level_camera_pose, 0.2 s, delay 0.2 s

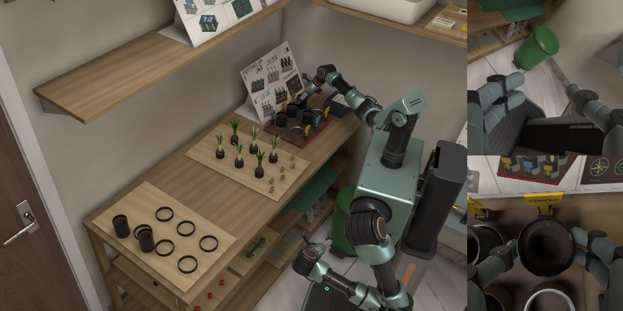R 363 1318 1910, -36 88 30, 62 -1 78, 50, tips 0 -33 145, 12 33 147, -12 34 147. L 340 1395 1042, 41 53 74, 80 -60 0, 44, tips 0 31 145, 12 -30 147, -12 -30 147. Base. Camera 1409, 0 67 74, 100 0 0
R591830727464588530562499578050t500500500i500500500m500500500 L585849511541553574580440500044t500500500i500500500m500500500 B500500500

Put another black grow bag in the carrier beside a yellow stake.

R591831727464588531562498578055t500496500i500503500m500503500 L585849511540553574580440500045i500499500m500499500
